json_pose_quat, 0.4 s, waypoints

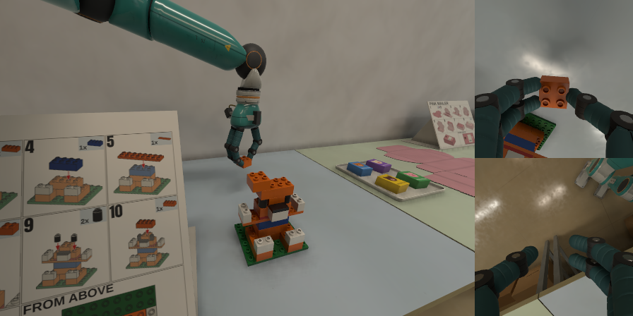R 333 -237 216, -1 0 -100, -52 86 1, 34, tips 0 -26 145, 12 25 147, -12 24 146. L 481 342 116, -3 2 -100, 100 -9 -4, 25, tips 0 21 145, 12 -21 146, -12 -21 146. Base. Head 45 23. Camera 174 65 291, 65 65 -39, 70 -71 0
{"right": {"position": [0.333, -0.237, 0.216], "rotation": [0.007, 0.267, -0.964, -0.001], "gripper": 0.034, "thumb": [0.000, -0.026, 0.145], "index": [0.012, 0.025, 0.147], "middle": [-0.012, 0.024, 0.146]}, "left": {"position": [0.481, 0.342, 0.116], "rotation": [0.021, -0.739, -0.674, 0.005], "gripper": 0.025, "thumb": [0.000, 0.021, 0.145], "index": [0.012, -0.021, 0.146], "middle": [-0.012, -0.021, 0.146]}, "base": [0.000, 0.000, 0.000], "head": [0.781, 0.399]}

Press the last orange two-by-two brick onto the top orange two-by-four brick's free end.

{"right": {"thumb": [0.000, -0.027, 0.145]}, "left": {"position": [0.447, 0.238, 0.158], "rotation": [0.024, -0.829, -0.559, 0.000], "gripper": 0.010, "thumb": [0.000, -0.011, 0.127], "index": [0.012, 0.006, 0.135], "middle": [-0.012, 0.006, 0.135]}, "head": [0.779, 0.399]}
